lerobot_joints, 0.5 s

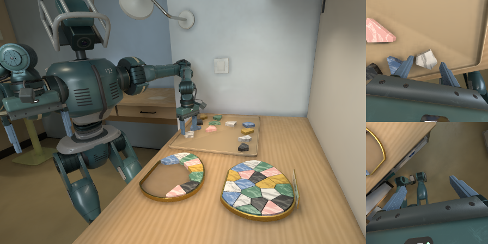R joints 114 66 -90 124 -69 102 -119, 340 -257 229, 0 0 -100, 0 -100 0, 110. L joints 99 91 -113 136 80 -81 44, 280 340 38, -1 0 -100, -4 -100 0, 67. Torso joints 330. Base. Camera 980 -355 444, -68 64 -35, 70 71 -7
{"right_j1.pos": 114.3, "right_j2.pos": 65.6, "right_j3.pos": -90.0, "right_j4.pos": 124.4, "right_j5.pos": -68.8, "right_j6.pos": 102.4, "right_j7.pos": -118.9, "right_grip.pos": 100, "left_j1.pos": 99.0, "left_j2.pos": 91.2, "left_j3.pos": -113.2, "left_j4.pos": 136.3, "left_j5.pos": 79.9, "left_j6.pos": -80.6, "left_j7.pos": 43.5, "left_grip.pos": 61, "t1.pos": 330.2, "forward.pos": 0.0, "left.pos": 0.0, "turn_left.pos": 0.0}

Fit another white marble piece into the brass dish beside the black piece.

{"right_j1.pos": 114.3, "right_j2.pos": 65.6, "right_j3.pos": -90.0, "right_j4.pos": 124.4, "right_j5.pos": -68.8, "right_j6.pos": 102.3, "right_j7.pos": -118.9, "right_grip.pos": 100, "left_j1.pos": 97.5, "left_j2.pos": 90.4, "left_j3.pos": -114.2, "left_j4.pos": 136.1, "left_j5.pos": 77.7, "left_j6.pos": -78.9, "left_j7.pos": 44.5, "left_grip.pos": 57, "t1.pos": 330.3, "forward.pos": 0.0, "left.pos": 0.0, "turn_left.pos": 0.0}
